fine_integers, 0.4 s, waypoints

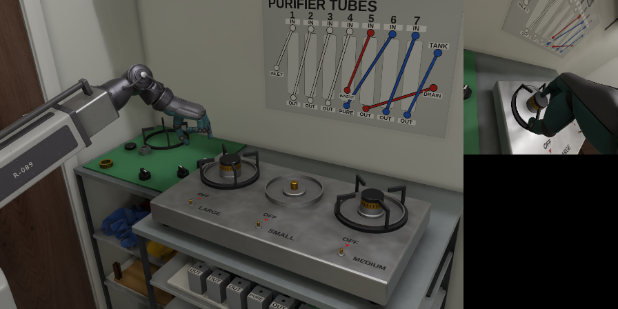R 684 -169 188, 9 -9 -99, 67 -73 13, 28, tips 15 17 122, 15 83 122, 6 36 87, -9 31 78, -18 32 70. Base. Camera -216 -939 706, 73 53 -44, 56 -82 -7
68439,-16906,18846,28124,10986,776,2760,1513,1713,12193,1471,8333,12243,608,3612,8657,-884,3135,7841,-1837,3211,7034,0,0,0

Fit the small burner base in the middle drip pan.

73593,-2943,16679,29045,9833,412,2495,1527,1658,12212,1548,7809,12340,578,3627,8623,-904,3131,7782,-1793,3234,7046,-10,8,-1
